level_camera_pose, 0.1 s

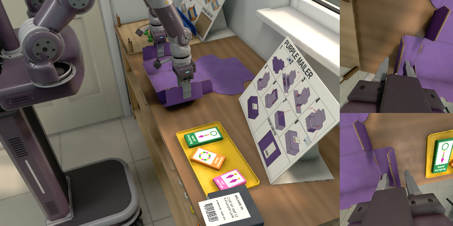R 8 706 946, 4 100 -8, 31 -8 -95, 45. L -100 720 1284, -4 99 10, 31 11 -94, 42. Base. Camera 793, -4 65 76, 100 7 0
R502676486504600492531492405045 L475680571496599510531511406042 B500500500

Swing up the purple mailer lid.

R501668489501600498531498405057 L475673571498600505531505405045
